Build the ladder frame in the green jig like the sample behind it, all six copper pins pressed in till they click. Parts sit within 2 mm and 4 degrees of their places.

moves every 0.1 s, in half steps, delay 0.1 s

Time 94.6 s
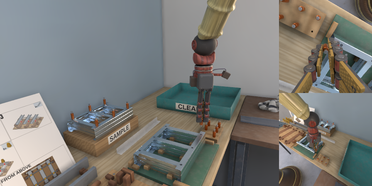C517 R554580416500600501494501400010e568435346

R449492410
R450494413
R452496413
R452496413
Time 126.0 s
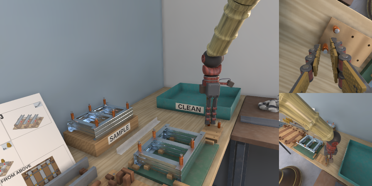C517 R573598447500600500494500400016e578462365

hold
hold
hold
R502492498
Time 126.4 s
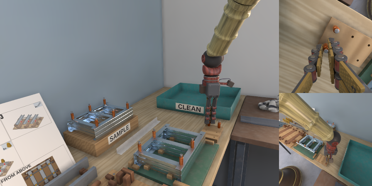C517 R573598447500600500494500400010e578462365

R500470498
R497444497
R472432487
R446438477
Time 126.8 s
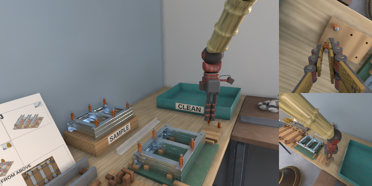C517 R573592447500600500494500400009e578459363

R420456472
R407474468
R405486466
R407486467
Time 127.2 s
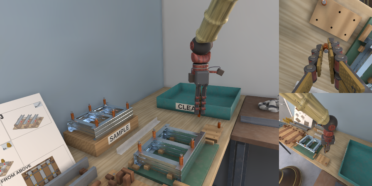C517 R557583441500600500494501400009e569451358

R411484467
R415484468
R417486469
R418486471
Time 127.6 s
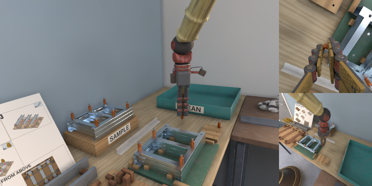C517 R535581434500600500494500400009e557448353

R430488474
R449490480
R474492488
hold
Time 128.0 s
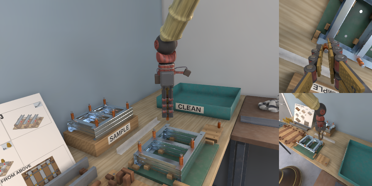C517 R522579430500600500494500400009e552447350

hold
hold
R502508498
R502520498
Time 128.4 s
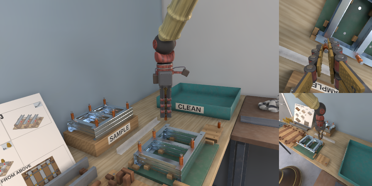C517 R521579430500600500494500400009e551447350

R504522499
R504514499
R503510497
R503512495
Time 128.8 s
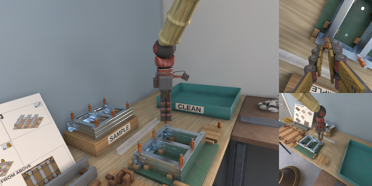C517 R521584430500600500494500400009e551450352

R503516495
R504522493
R504526493
R504532493
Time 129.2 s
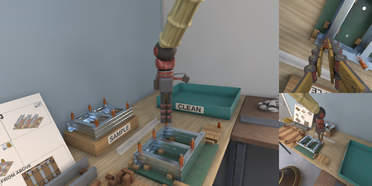C517 R521585430499600501494501400009e551451353

R504530491
R504522491
hold
hold
R501510494
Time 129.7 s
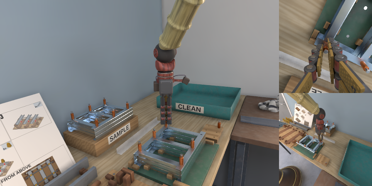C517 R521587430499600501494501400009e551452353

R500500498498500500513
R500498500
R500498498
hold
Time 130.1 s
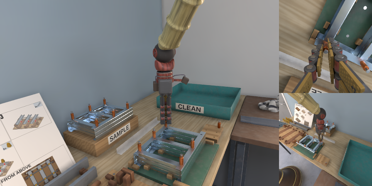C517 R521587430500600500494500400009e550453353

hold
hold
R503488497500500500504
R502470498
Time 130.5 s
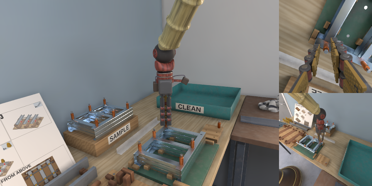C517 R521587430500600500494500400023e551452353

R510450500
R544458506
R580478510
R601498515
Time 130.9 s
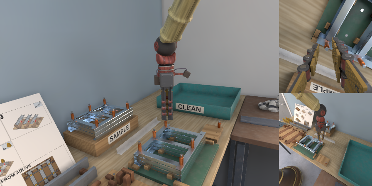C517 R525580431500600500494500400026e553448351

R605508516
R603512515
R601508515
R601506515
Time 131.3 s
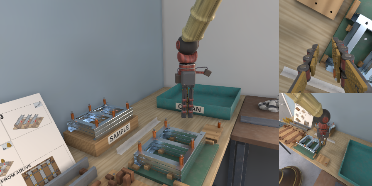C517 R549582435499600499494499400026e567448354

R601508515
R597510514
R593510513
R586516511
